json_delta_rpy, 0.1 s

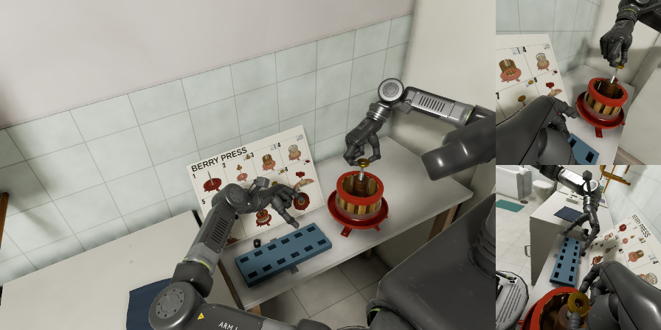R 441 -268 223, -31 11 -95, 34 94 0, 19, tips 17 23 107, 17 69 108, 7 44 65, -10 42 58, -22 41 52. L 456 -32 172, -55 -50 -67, -67 74 0, 59, tips 15 3 124, 15 -97 126, 7 -44 74, -10 -40 66, -21 -39 60. Base. Camera -66 387 883, 69 -37 -62, -54 -83 -10

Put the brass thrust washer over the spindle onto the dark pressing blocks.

{"right": {"position": {"x": -0.1, "y": 0.1, "z": -5.2}, "rotation": {"roll": 0.2, "pitch": -0.3, "yaw": 0.0}, "grip": 0.04}}
